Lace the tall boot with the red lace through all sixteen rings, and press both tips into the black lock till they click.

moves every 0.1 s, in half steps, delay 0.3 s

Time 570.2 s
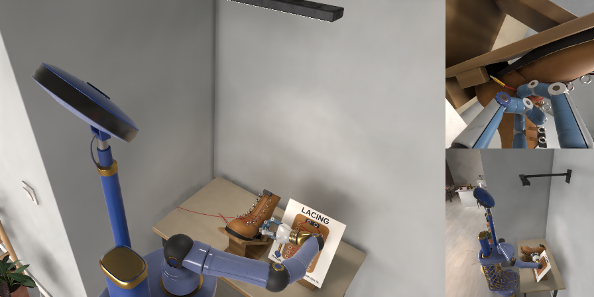C536 R549812531419526553479403516012t500527599i505502631m492504632e548772440

Rt500500501
Rt500501501
R493502501t500501502
R498496499t500501502
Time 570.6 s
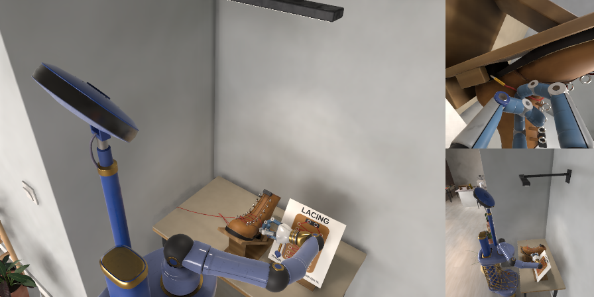C536 R549812531419526553479403516011t500527598i505502631m492504632e548772440

R502490496
R504484495t500499498
R504480495t500499499
R503480499t500499498
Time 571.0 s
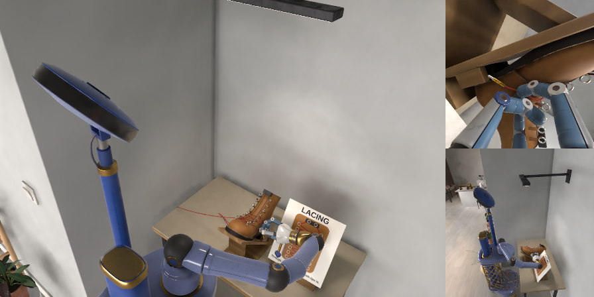C536 R550811531419526553479403516011t500528600i504501630m491503633e549772440

R500480500
R500486500
hold
Rt500501501
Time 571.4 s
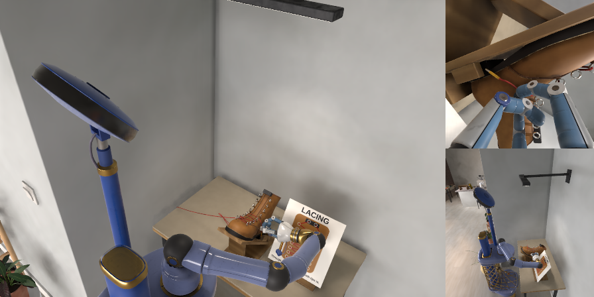C536 R550807531419526553479404516011t500527599i504500630m491503634e549769439

Rt500501502
Rt500501502
hold
Rt500499498
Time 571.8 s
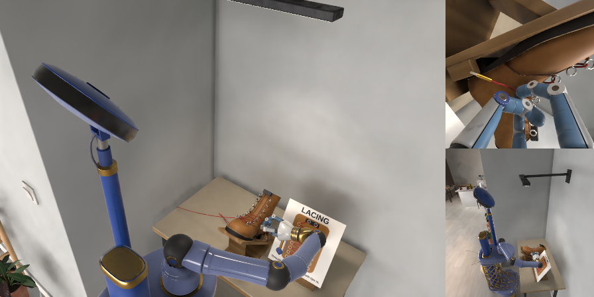C536 R550806531419526553479404516011t500527599i504500630m491503634e549769439

Rt500499498
hold
Rt500500499
hold
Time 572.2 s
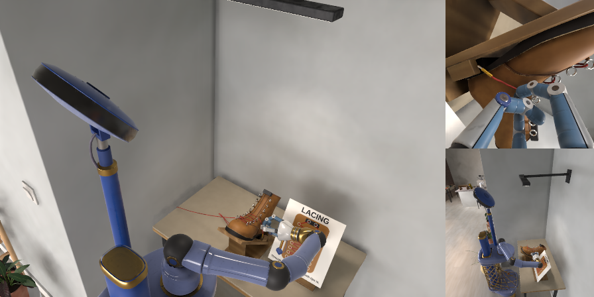C536 R550806531419526553479403516011t500527599i504500630m491503634e549769439

Rt500500501
hold
Rt500500502
Rt500501502
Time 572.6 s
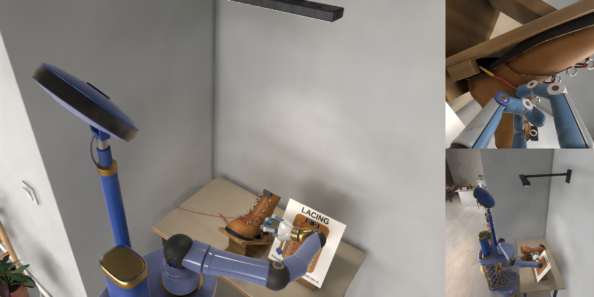C536 R550806531419526553479403516011t500527598i504500630m491503634e549769439

hold
Rt500500498
Rt500499498
hold
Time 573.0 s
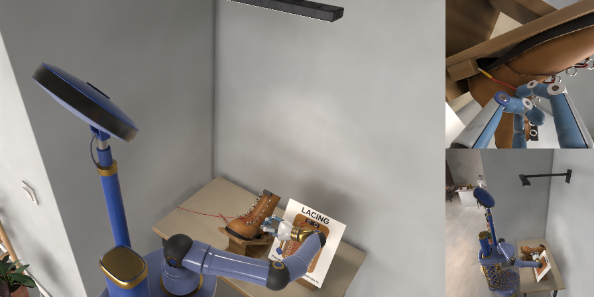C536 R550806531419526553479403516011t500528600i504500630m491503634e549769439

hold
hold
hold
Rt500501501
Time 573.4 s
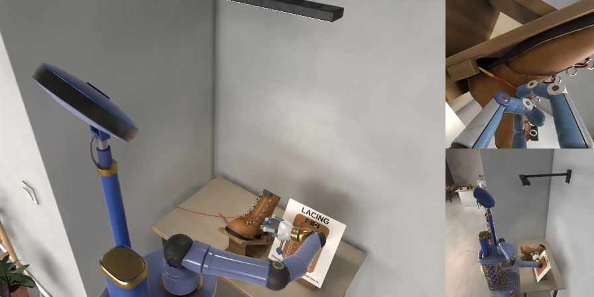C536 R550806531419526553479403516011t500527598i504500630m491503634e549769439

hold
Rt500501502
hold
Rt500499499
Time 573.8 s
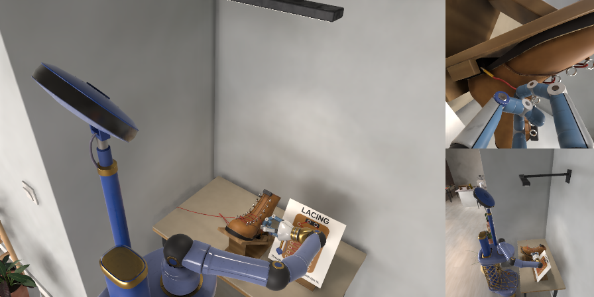C536 R550806531419526553479403516011t500527599i504500630m491503634e549769439

hold
hold
Rt500500499
hold
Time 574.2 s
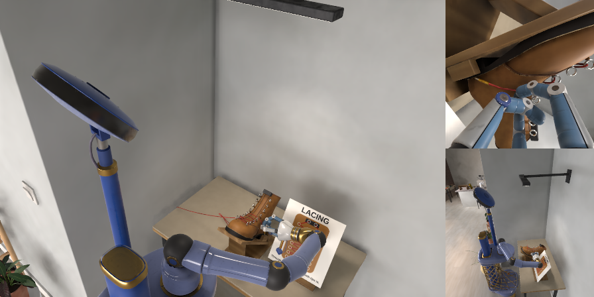C536 R550806531419526553479403516011t500527599i504500630m491503634e549769439

hold
Rt500500501
hold
Rt500501502
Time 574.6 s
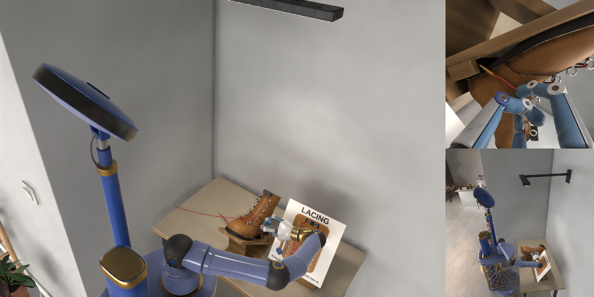C536 R550806531419526553479403516011t500527598i504500630m491503634e549769439

hold
Rt500500499
Rt500494508i501502503m505499499
R504488495493502490500t500468530i506505502m500502498
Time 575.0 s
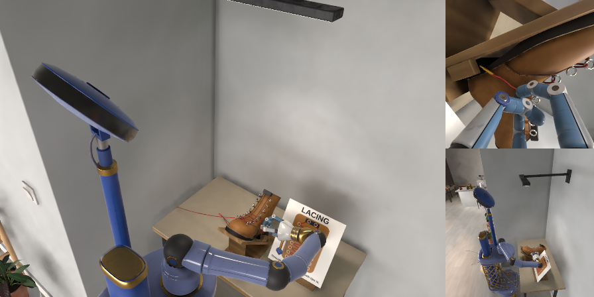C536 R550806531419526553479403516011t500528600i504500630m491503634e549769439

R508472493486504478500t500458532i510508502m495505499
R513450486475508463500t500459522i513509500m489507498
R516432483466510449500t500473511
R508424486460512443500
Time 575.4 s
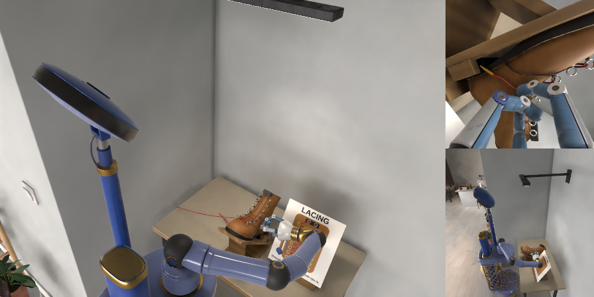C536 R551805530421532553475405519003t500512618i507503632m492504633e548763437

R495422498454514442500e445328506
R475424513450518445500t500499500
R460426526449522448500
R455432532449522448500
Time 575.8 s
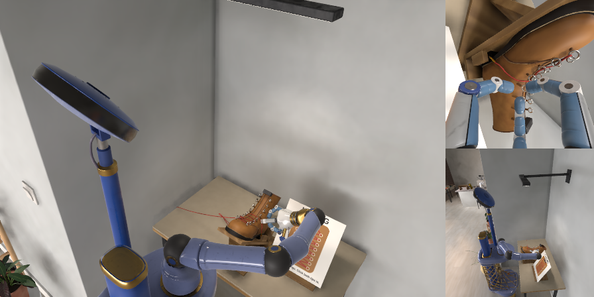C536 R553792527444570545446428545025t500479633i518510632m482510632e541729435

R453436536448522450500
R445450550456532461500
R433468566468542474500
R427492579482550487500e468482591
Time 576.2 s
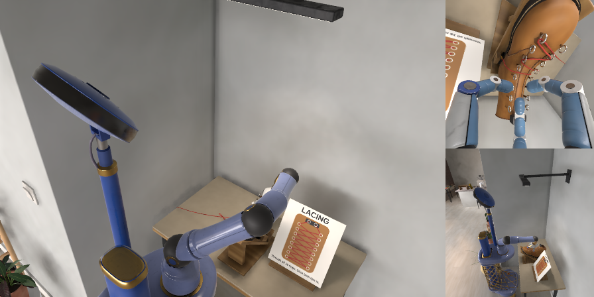C536 R546778532482597518437475573027t500479633i519510632m481511632e521697452

R423510588494554495500e488502580
R421520594500558500500
R420524596500558500500
R427540590500558500500
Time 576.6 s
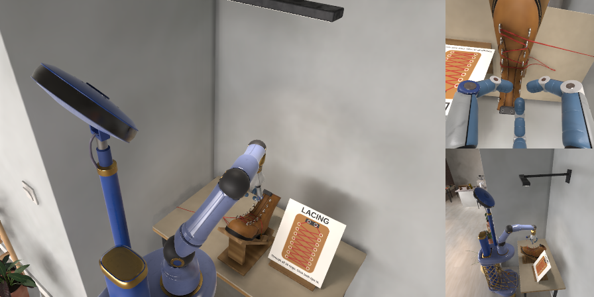C536 R533773546501600500462501592027t500479633i519510632m481511632e512692472

R438560584502556501500
R452582573502552501500
R466600561503548499500e507548573
R474610554503546499500e507554571
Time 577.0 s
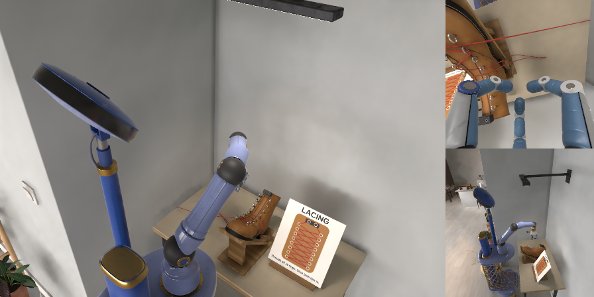C536 R515782568500600499509501600027t500479633i518510632m481511632e510697491

R474612552503546499500e501558571
R475612550502544501500
R479608546503542499500
R485596533503532499500
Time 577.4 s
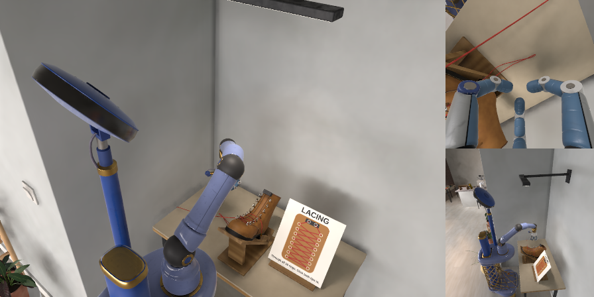C536 R509801579501600499538501592027t500479633i518510632m481511632e510708508

R491580520503518499500
R497570507
R499568502
R501560498502500501500
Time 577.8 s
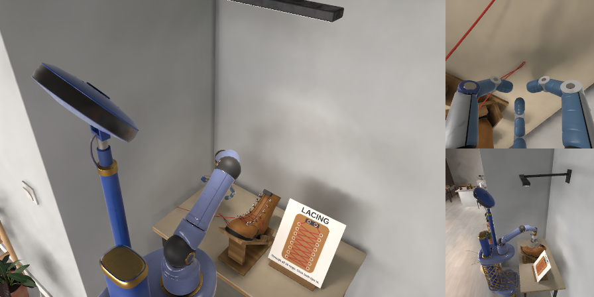C536 R505824588501600499562501579027t500479633i518510632m481511632e508720519

R501550498
R501530498
hold
hold
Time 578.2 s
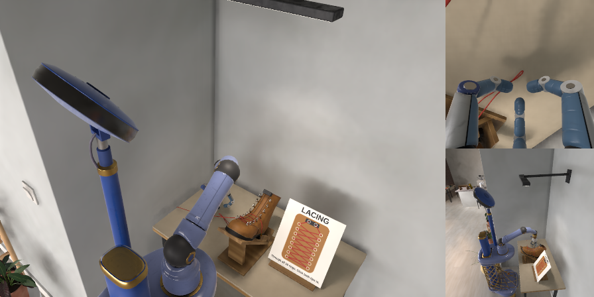C536 R505836589500600499562500578027t500479633i518510632m481511632e509727523

hold
hold
hold
R502512501500492500500
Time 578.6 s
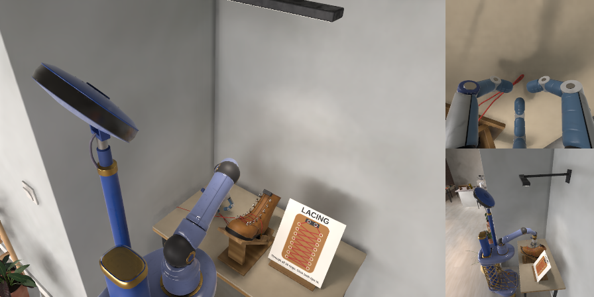C536 R505838589500600500562500578027t500479633i518510632m481511632e509728524

R504524500500486500500e514522504
R506532501500482500500
R506534501500482500500
R503530499500488500500
R501524498
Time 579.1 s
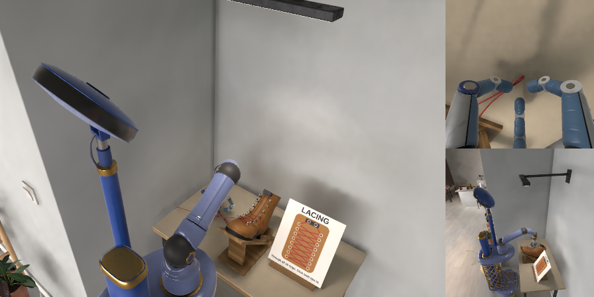C536 R505842589500600499557500582027t500479633i518510632m481511632e511731524

hold
hold
hold
R500500500
